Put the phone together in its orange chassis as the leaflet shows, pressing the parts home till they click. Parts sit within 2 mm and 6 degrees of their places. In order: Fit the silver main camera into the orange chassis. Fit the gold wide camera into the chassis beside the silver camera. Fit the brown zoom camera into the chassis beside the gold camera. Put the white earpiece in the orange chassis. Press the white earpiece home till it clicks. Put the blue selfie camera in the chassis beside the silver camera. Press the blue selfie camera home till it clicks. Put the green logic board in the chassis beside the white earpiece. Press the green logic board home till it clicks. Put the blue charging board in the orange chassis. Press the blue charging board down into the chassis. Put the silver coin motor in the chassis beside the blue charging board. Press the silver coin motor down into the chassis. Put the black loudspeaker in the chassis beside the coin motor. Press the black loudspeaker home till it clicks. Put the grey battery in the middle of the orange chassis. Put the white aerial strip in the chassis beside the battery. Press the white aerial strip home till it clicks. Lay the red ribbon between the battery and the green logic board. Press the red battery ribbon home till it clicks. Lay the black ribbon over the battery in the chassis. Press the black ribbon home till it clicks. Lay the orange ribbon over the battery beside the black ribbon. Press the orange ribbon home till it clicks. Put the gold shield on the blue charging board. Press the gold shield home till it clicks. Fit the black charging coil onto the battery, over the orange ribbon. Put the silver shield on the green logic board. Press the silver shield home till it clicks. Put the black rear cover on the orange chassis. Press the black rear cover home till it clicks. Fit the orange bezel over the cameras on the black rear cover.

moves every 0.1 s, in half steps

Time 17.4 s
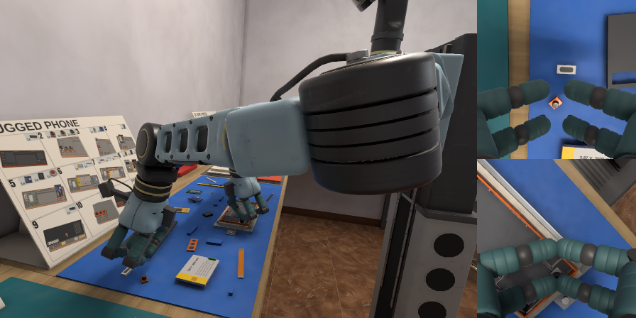C512 R512573414521597513553500415000t519494609i519506609m481506608r481494608e528510477 L458569356473596506519499598010t519513609i519487609m481487609r481513609e526500301

hold
R502514502m500494497r500506497
R502512502
hold
hold
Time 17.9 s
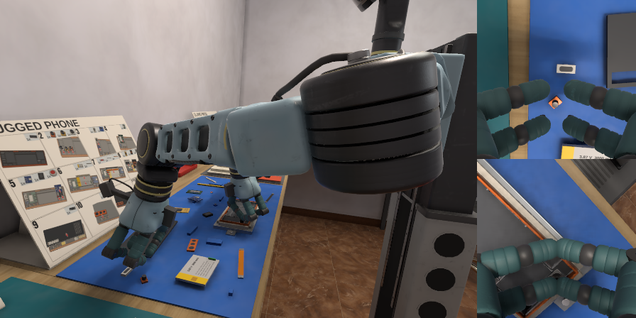C512 R512574414521597513553500415000t519495609i519506609m481506606r481495606e528511477 L459569356473596506519499598010t519513609i519487609m481487609r481513609e526500301

R504500503
R503490505
R503486505t500501499i500497497m500498500r500502500
R504486503t500495500i500504499m500504501r500496501
Rt500491500i500508500m500508501r500492501
